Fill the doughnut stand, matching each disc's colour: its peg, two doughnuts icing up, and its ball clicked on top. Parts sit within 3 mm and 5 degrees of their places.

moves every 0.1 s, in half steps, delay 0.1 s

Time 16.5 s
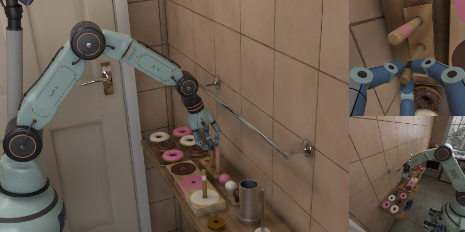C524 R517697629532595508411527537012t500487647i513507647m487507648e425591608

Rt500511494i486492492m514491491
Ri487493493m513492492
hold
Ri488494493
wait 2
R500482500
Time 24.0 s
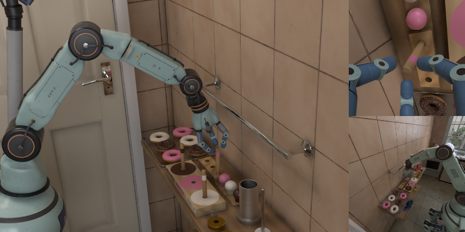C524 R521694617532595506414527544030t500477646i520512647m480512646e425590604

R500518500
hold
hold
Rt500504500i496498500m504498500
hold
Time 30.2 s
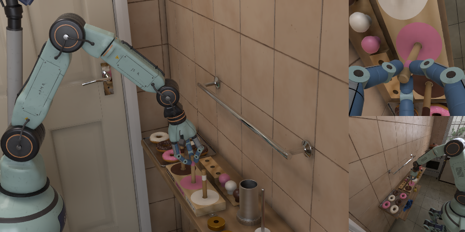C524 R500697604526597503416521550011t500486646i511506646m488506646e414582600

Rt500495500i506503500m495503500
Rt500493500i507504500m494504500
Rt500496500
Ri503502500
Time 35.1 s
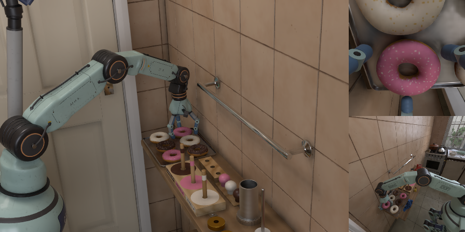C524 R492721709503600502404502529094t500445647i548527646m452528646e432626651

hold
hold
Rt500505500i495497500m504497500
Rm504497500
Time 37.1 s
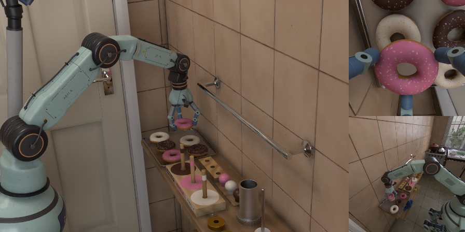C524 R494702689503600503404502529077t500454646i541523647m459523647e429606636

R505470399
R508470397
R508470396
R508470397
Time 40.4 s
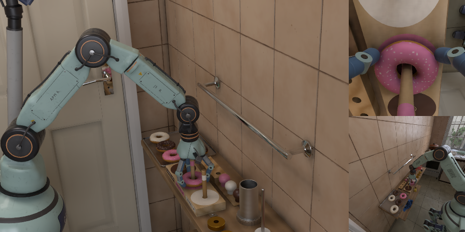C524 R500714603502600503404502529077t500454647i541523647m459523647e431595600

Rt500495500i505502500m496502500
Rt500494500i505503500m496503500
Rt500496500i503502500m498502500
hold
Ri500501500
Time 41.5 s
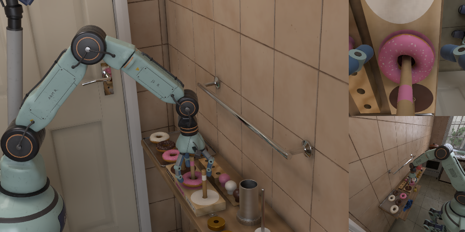C524 R499707603503600503404502529094t500445647i548527647m453527647e428593600

R496404511
R492412525
R486446550
R480480575
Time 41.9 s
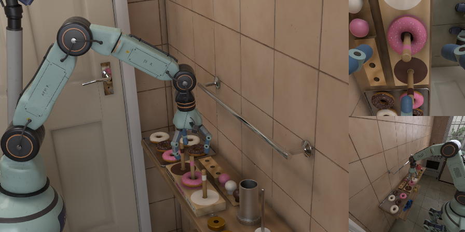C524 R498687607503600503404502529095t500445647i548528647m452527647e419586600

R475508591499502502500
R473524598500502500500
R475532599500502500500
R478532600
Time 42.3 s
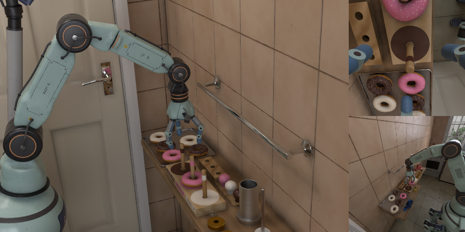C524 R493689628503600502405502530095t500445647i548528647m452527647e416584606

R487530601
R499528602
R511528604501502498500
R518526600
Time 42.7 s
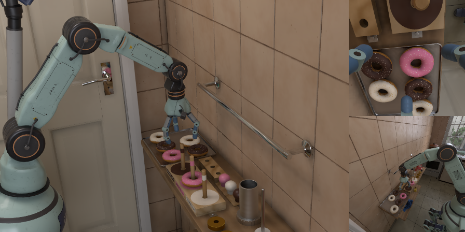C524 R491696650502600502405502530095t500445647i548528647m452527647e420589615

R521526603
R524526602502502501500
R524526600
R523524593
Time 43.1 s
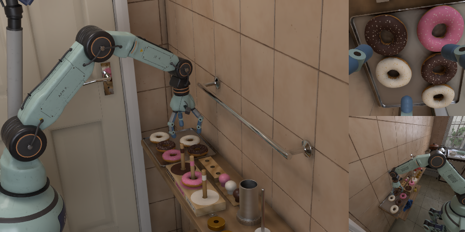C524 R495702673502600502405502532095t500445647i548528647m452527647e427599627

R516520574
R511514550
R505506525
R502502507
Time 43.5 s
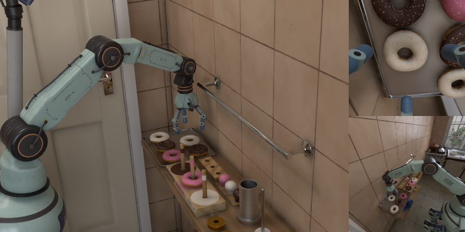C524 R498706687502600502405501532095t500445647i548528647m452527647e432610637

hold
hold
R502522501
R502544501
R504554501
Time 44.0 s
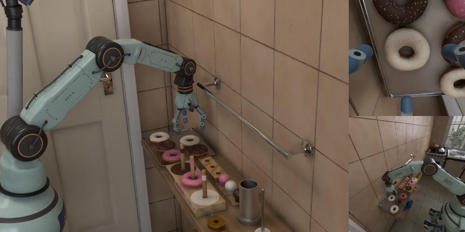C524 R499707688502600502405502532095t500445647i548528647m452527647e432612637

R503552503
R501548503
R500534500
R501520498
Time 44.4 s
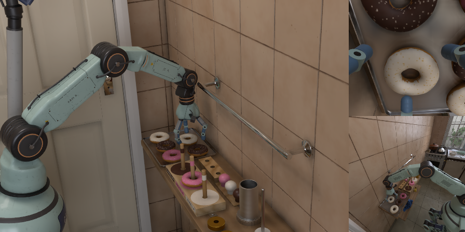C524 R499719688502600502405501532096t500445647i548528647m451528646e435617639

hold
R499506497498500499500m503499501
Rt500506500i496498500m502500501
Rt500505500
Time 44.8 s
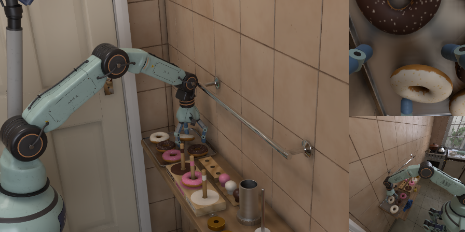C524 R499721688503600503405501532097t500445647i548528647m450528646e435618639

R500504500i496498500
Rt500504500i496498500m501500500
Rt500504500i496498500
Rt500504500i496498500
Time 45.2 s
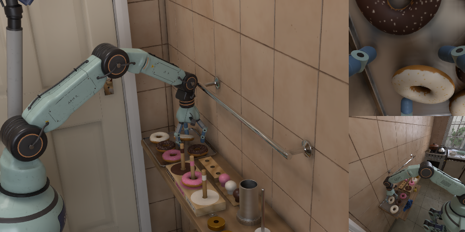C524 R499721688503600503405502532090t500450647i544526647m450529646e435618639

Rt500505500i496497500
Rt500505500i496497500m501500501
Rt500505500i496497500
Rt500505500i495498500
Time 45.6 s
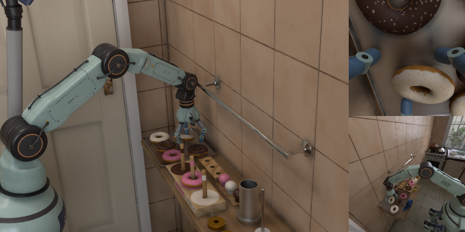C524 R499721688503600503405502532083t500456647i540523647m450529646e435618639

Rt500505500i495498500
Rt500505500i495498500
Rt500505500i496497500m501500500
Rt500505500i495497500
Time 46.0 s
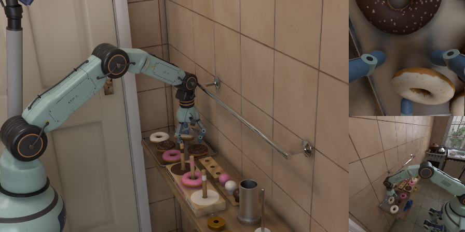C524 R499721688503600503405502532075t500462647i535520647m449529646e435618639

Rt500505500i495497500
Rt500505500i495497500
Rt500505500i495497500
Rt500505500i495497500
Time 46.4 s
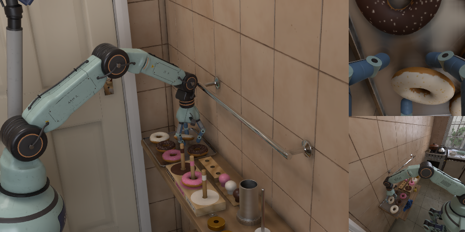C524 R499721688503600503405502532067t500468647i529517647m449529646e435618639

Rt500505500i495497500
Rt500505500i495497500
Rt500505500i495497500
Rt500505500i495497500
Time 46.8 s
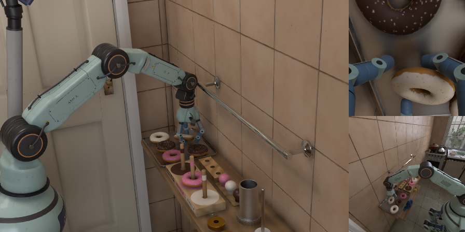C524 R499721688503600503405502532059t500474647i524514647m449529646e435618639

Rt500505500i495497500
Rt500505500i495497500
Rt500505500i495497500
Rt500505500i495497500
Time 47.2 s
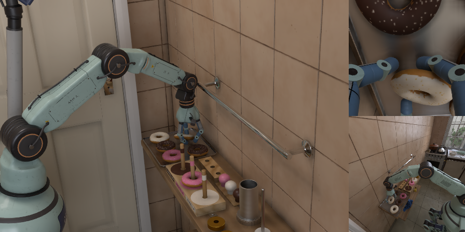C524 R499721688503600503405502532051t500480647i519511647m448529646e435618639

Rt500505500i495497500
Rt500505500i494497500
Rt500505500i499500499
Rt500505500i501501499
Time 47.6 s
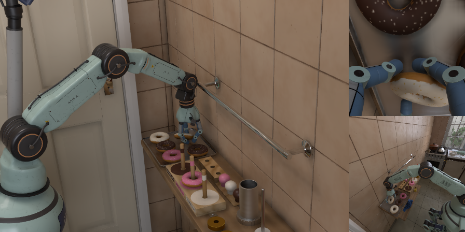C524 R499721688503600503405502532044t500486647i514507647m448529646e435618640

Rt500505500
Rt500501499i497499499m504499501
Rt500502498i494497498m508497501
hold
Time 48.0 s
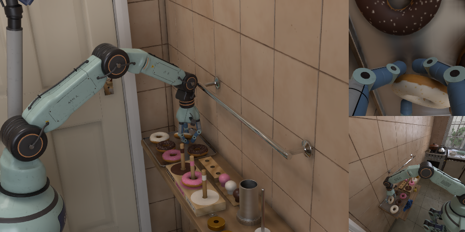C524 R499721688503600503405502532041t500491647i514508646m447529646e435618639

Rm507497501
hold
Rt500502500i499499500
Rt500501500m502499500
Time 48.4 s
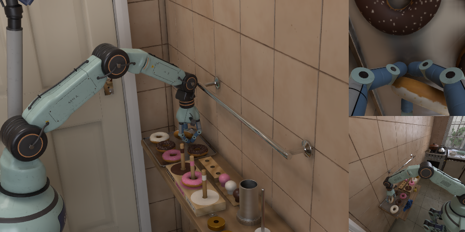C524 R499721688503600502405502532033t500491645i508505645m453527647e435618640

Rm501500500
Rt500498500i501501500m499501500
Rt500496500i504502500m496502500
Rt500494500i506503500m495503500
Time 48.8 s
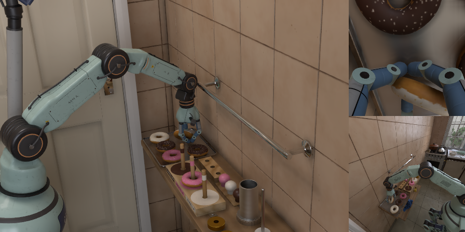C524 R499721688503600502405502532032t500492646i508505645m453528647e435618640

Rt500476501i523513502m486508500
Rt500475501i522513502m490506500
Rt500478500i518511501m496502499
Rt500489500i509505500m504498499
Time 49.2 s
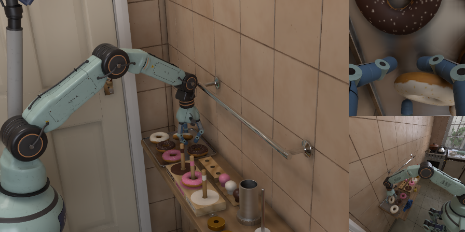C524 R499721688503600502405502532066t500472647i524514647m442534647e435618640

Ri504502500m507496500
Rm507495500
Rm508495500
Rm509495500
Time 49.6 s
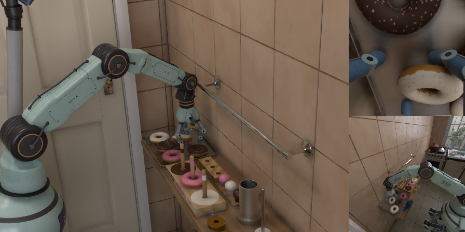C524 R499721688503600502405502532076t500461647i533519647m447531647e435618640

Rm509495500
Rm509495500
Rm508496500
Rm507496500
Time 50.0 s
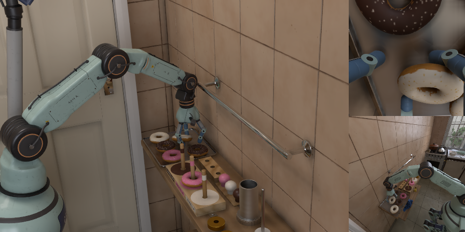C524 R499721688503600502405502532070t500461647i534519647m456525647e435618640

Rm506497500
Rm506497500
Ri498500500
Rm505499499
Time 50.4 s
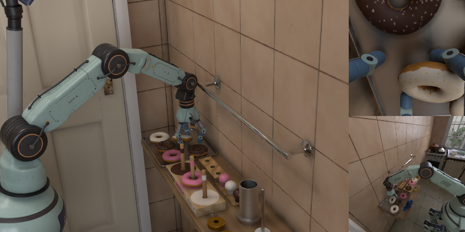C524 R499721688503600502405502532067t500461647i535519647m460522647e435618640

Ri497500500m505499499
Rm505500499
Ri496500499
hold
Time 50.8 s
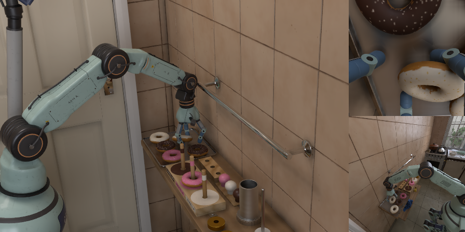C524 R499721688503600502405502532066t500461647i536520647m462521647e435618640

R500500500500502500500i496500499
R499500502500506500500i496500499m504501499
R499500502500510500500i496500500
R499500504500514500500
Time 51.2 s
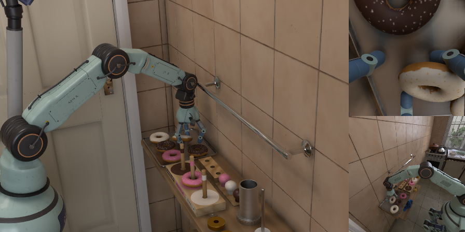C524 R499721688503600502406502534066t500461647i534520646m462521647e435618640

R498500506500518500500i496499500
R499500508500522500500m503500500
R499500508500522500500
R498500506500522500500
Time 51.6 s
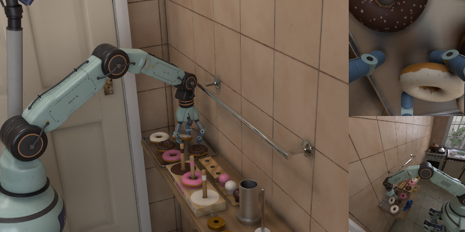C524 R499721689503600502411502546066t500461647i534520646m462522646e435619640

R498500506500522500500i497499500
R498500506500522500500
R498500508500522500500
R498500508500522500500i498499500
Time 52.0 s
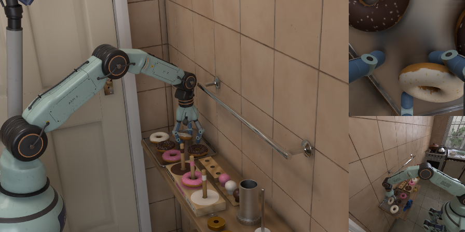C524 R499721691503600501420502560065t500461647i533520646m462523647e435619641

R500500506500520500500
R501500504500516500500
R499500504500510500500t500493500i505503500m497503500
Rt500481500i517511500m484510500
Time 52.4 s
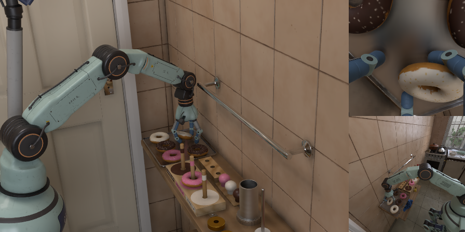C524 R498721692503600501430502572065t500461647i533519647m462523647e435620642

R500500500t500480500i522514499m478513499
Ri516510500m484508500
Ri507503499m497501499
Ri500499500m504497500
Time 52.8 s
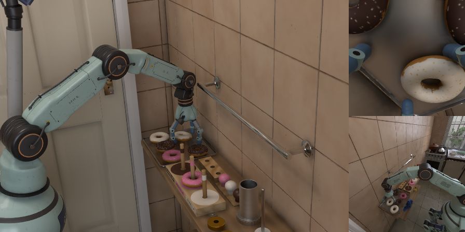C524 R498721692503600501431502573107t500442647i552531647m444533647e435620642

hold
hold
R500478500m501499500
R497460501t500504500i496498500m504497500
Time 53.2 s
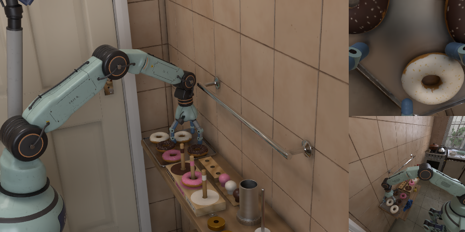C524 R498721692503600501431502573105t500440647i552530647m447531647e435620642

R492468506500494500500m504497500
R485484514497486501500
R476496524497478503500t500502500i496497500m504497500
R469504530498472506500i499499500m501499500
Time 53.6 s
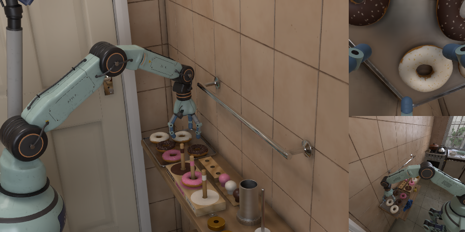C524 R496715694503600500428502569097t500444647i549528647m451528646e433617642

R476514524499478504500i496497500m504498500
R487524513499488502500i501501500m499501500
R494532504m499501500
R499532502
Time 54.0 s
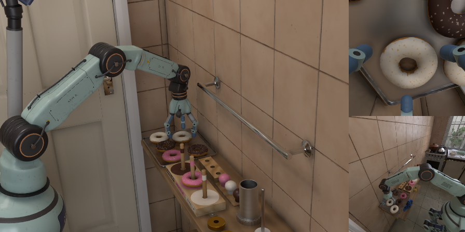C524 R491718699501600499418501557092t500445647i546526647m454527646e432619645

R500520500
hold
hold
R500500500t500505500i496497500m505497500
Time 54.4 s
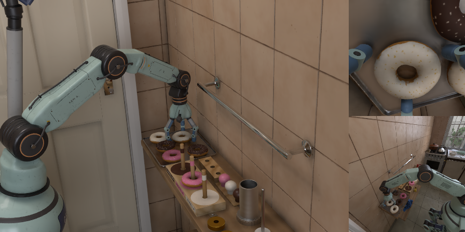C524 R491722699500600500418501557095t500445647i548528647m452528646e433621646

hold
Ri496497500
Rt500504500i495498500m504498500
Rt500504500i495498500m504498500
Rt500504500i495498500m504498500
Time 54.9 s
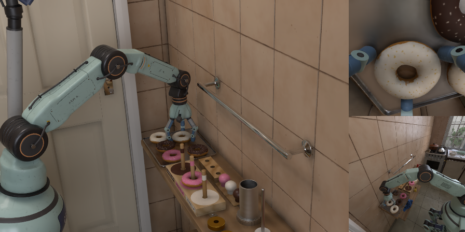C524 R491722699500600500418501557084t500451647i544525647m457525647e433621646

Rt500505500i500501500m500501500
Rt500503500i496498500m504498500
Ri495497500m505497500
Ri494496499m506496499
Rt500503499
hold
Ri495498500m505498500
